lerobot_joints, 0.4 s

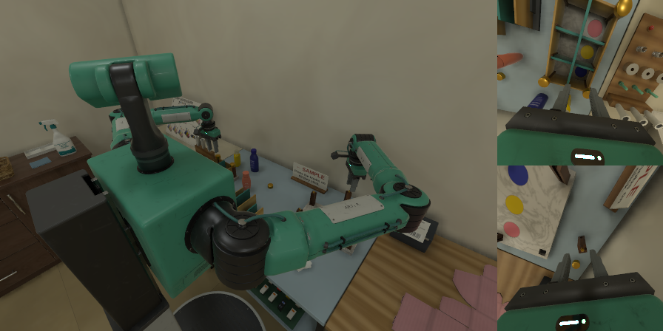R joints 84 29 -89 66 -94 86 -93, 738 -218 124, -1 1 -100, 77 64 0, 38. L joints 88 77 -89 114 88 -88 43, 500 430 179, 3 0 -100, -9 100 0, 38. Torso joints 659. Base. Camera -91 -458 772, 57 60 -56, 70 -71 -6
{"right_j1.pos": 83.9, "right_j2.pos": 29.2, "right_j3.pos": -88.8, "right_j4.pos": 66.1, "right_j5.pos": -93.7, "right_j6.pos": 86.1, "right_j7.pos": -92.8, "right_grip.pos": 35, "left_j1.pos": 88.0, "left_j2.pos": 76.8, "left_j3.pos": -89.0, "left_j4.pos": 113.9, "left_j5.pos": 87.9, "left_j6.pos": -87.7, "left_j7.pos": 42.5, "left_grip.pos": 35, "t1.pos": 658.8, "forward.pos": 0.0, "left.pos": 0.0, "turn_left.pos": 0.0}

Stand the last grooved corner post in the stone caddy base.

{"right_j1.pos": 83.3, "right_j2.pos": 28.3, "right_j3.pos": -89.0, "right_j4.pos": 64.6, "right_j5.pos": -94.3, "right_j6.pos": 85.2, "right_j7.pos": -93.8, "right_grip.pos": 35, "left_j1.pos": 88.0, "left_j2.pos": 76.8, "left_j3.pos": -89.0, "left_j4.pos": 113.9, "left_j5.pos": 87.9, "left_j6.pos": -87.7, "left_j7.pos": 42.5, "left_grip.pos": 35, "t1.pos": 658.8, "forward.pos": 0.0, "left.pos": 0.0, "turn_left.pos": 0.0}
